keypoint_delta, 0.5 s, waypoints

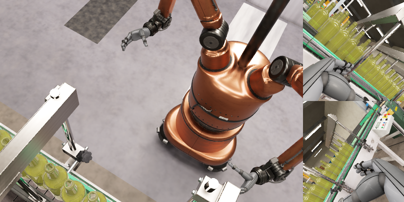R 36 1034 835, -9 -17 -98, -98 21 5, 81, tips 13 -10 103, 17 89 104, 3 88 106, -11 89 102. L 385 1060 293, -94 -15 30, 30 -1 95, 81, tips 13 10 103, 18 -89 104, 3 -89 105, -11 -90 102. Camera 2102, 9 87 48, 99 -10 0

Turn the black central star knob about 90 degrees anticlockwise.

R500500500481504501519496499i496500500m502449460r502444456 L500500500
